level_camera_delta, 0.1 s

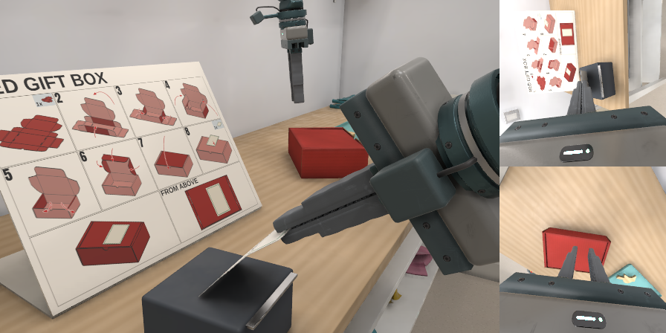R 118 148 1084, 11 99 1, -5 0 100, 27. L 39 161 356, -56 57 60, 52 81 -28, 0. Base. Camera 315, 0 29 96, 100 0 0

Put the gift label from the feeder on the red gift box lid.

R501499499 L530467532507496514499 B500500500
